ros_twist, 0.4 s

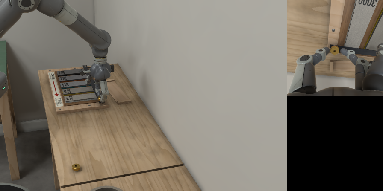R 564 245 57, 0 0 -100, -48 88 0, 34, tips 0 -30 176, 30 124 157, 0 27 178, -30 124 157. Base. Camera 871 -1307 911, -6 88 -47, 100 9 4

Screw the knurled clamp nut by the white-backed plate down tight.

twist: {linear: {x: 0.000, y: 0.000, z: 0.001}, angular: {x: -0.01, y: -0.01, z: 2.03}}
gripper: {position: 0.034}
thumb: {thumb_x: 0.000, thumb_y: 0.000, thumb_z: 0.000}
index: {index_x: 0.000, index_y: 0.000, index_z: 0.000}
middle: {middle_x: 0.000, middle_y: 0.000, middle_z: 0.000}
ring: {ring_x: 0.000, ring_y: 0.000, ring_z: -0.003}
cmd_vel: {linear: {x: 0.000, y: 0.000}, angular: {z: 0.000}}
